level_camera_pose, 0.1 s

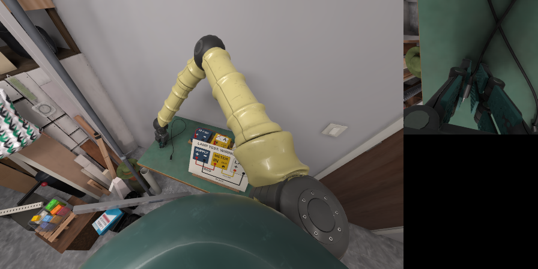R -287 794 608, -17 98 11, 83 20 -53, 12. Base. Head -34 49. Camera 814, 0 75 66, 100 0 0
R428699402483598511583520447012 B500500500 E500500

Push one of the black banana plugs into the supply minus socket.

R429696402483598512582520447000 E501500
